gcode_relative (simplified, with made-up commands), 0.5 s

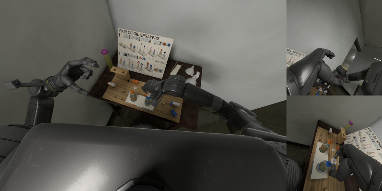R 314 -13 909, -1 2 -100, 62 79 1, 10, tips 17 29 106, 18 64 108, 6 44 64, -10 42 58, -22 41 52. L 241 206 1153, -32 -95 -1, -82 28 -50, 87, tips 15 4 124, 23 -97 126, 7 -98 126, -10 -40 66, -21 -39 59. Base. Head 4 64. Camera 55 5 1427, 44 3 -90, 6 -100 0

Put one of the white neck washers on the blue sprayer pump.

T1 G91 G1 X-2.1 Y-2.2 Z-8.6 A0.0 B0.0 C0.0 S0.0
